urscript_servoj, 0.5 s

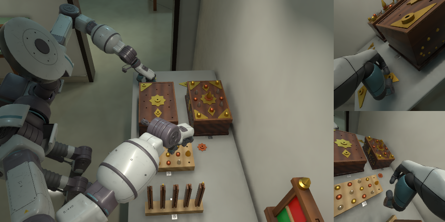R joints 157 63 -112 116 -83 54 -166, 699 -215 242, 0 0 -100, 78 63 0, 13, tips 24 34 133, 26 82 135, 9 54 93. L joints 89 94 -71 131 57 -44 40, 567 404 7, -1 0 -100, -98 20 0, 6, tips 24 -37 133, 27 -73 135, 9 -54 83. Torso joints 290. Base. Camera 587 -807 1130, 6 66 -74, 100 -6 2
servoj([2.7450, 1.0998, -1.9530, 2.0276, -1.4522, 0.9359, -2.8931]) # right
rq_move(227) # right
set_thumb([0.024, 0.034, 0.133]) # right
set_index([0.026, 0.082, 0.135]) # right
set_middle([0.009, 0.054, 0.093]) # right
servoj([1.5618, 1.6356, -1.2392, 2.2916, 0.9996, -0.7765, 0.6912]) # left
rq_move(242) # left
set_thumb([0.024, -0.037, 0.133]) # left
set_index([0.027, -0.073, 0.135]) # left
set_middle([0.009, -0.054, 0.083]) # left
set_torso([0.290])
set_base([0.000, 0.000, 0.0000])

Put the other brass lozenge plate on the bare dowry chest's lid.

rq_move(226) # right
set_thumb([0.025, 0.034, 0.133]) # right
servoj([1.6174, 1.6439, -1.1425, 2.3554, 1.0203, -0.9685, 0.8688]) # left
rq_move(255) # left
set_thumb([0.025, -0.050, 0.127]) # left
set_index([0.029, -0.062, 0.130]) # left
set_middle([0.009, -0.055, 0.079]) # left
